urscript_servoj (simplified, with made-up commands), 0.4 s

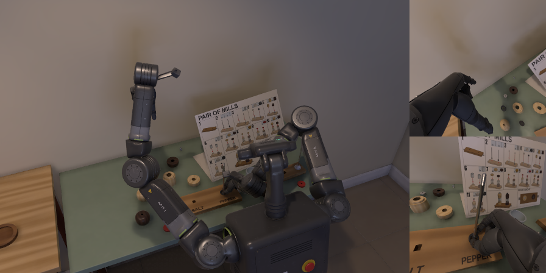R joints 135 11 -111 136 -120 85 -12, 417 20 37, 28 41 -87, 88 -48 5, 3, tips 15 32 124, 17 56 125, 7 45 63, -10 43 56, -22 41 51. L joints 135 26 -51 55 63 -115 21, 575 255 408, 0 0 -100, -100 0 0, 72, tips 15 12 123, 16 -105 124, 6 -44 74, -10 -40 66, -21 -39 60. Torso joints 137. Base. Camera -531 452 1164, 73 -27 -63, -36 -93 -2
right: servoj([2.3593, 0.1971, -1.9296, 2.3766, -2.1020, 1.4776, -0.2028])
right: rq_move(247)
right: set_thumb([0.015, 0.032, 0.124])
right: set_index([0.017, 0.056, 0.125])
right: set_middle([0.007, 0.045, 0.063])
right: set_ring([-0.010, 0.043, 0.056])
right: set_little([-0.022, 0.041, 0.051])
left: servoj([2.3556, 0.4497, -0.8940, 0.9563, 1.0957, -2.0137, 0.3663])
left: rq_move(64)
left: set_thumb([0.015, 0.012, 0.123])
left: set_index([0.016, -0.105, 0.124])
left: set_middle([0.006, -0.044, 0.074])
left: set_ring([-0.010, -0.040, 0.066])
left: set_little([-0.021, -0.039, 0.060])
set_torso([0.137])
set_base([0.000, 0.000, 0.0000])

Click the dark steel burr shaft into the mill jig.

right: servoj([2.3548, 0.1778, -1.9265, 2.3653, -2.0860, 1.4980, -0.1796])
right: rq_move(255)
right: set_thumb([0.015, 0.034, 0.123])
right: set_index([0.017, 0.054, 0.124])
left: servoj([2.3548, 0.4508, -0.8935, 0.9580, 1.0961, -2.0139, 0.3670])
left: set_index([0.016, -0.106, 0.124])
left: set_little([-0.022, -0.038, 0.061])
